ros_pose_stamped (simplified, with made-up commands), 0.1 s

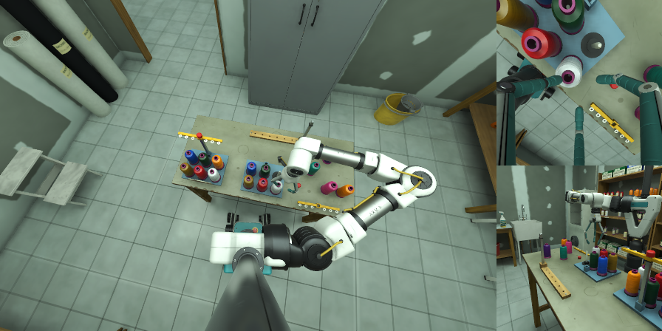R 317 -181 159, 1 -1 -100, 11 -99 1, 64, tips 0 -39 199, 34 19 200, -33 19 199. Base. Camera 75 -5 1033, 36 2 -93, 3 -100 0
pose: {position: {x: 0.3170, y: -0.1809, z: 0.1587}, orientation: {x: 0.999, y: 0.054, z: 0.004, w: 0.004}}
gripper: {position: 0.0643}
thumb: {thumb_x: 0.0000, thumb_y: -0.0385, thumb_z: 0.1990}
index: {index_x: 0.0336, index_y: 0.0194, index_z: 0.1995}
middle: {middle_x: -0.0332, middle_y: 0.0193, middle_z: 0.1994}
base: {forward: 0.0000, left: 0.0000, turn_left: 0.000}

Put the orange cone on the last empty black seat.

pose: {position: {x: 0.3171, y: -0.2439, z: 0.1638}, orientation: {x: 0.999, y: 0.054, z: 0.003, w: 0.005}}
gripper: {position: 0.0656}
thumb: {thumb_x: 0.0000, thumb_y: -0.0391, thumb_z: 0.1990}
index: {index_x: 0.0343, index_y: 0.0201, index_z: 0.1996}
middle: {middle_x: -0.0339, middle_y: 0.0193, middle_z: 0.1994}
base: {forward: 0.0000, left: 0.0001, turn_left: 0.000}
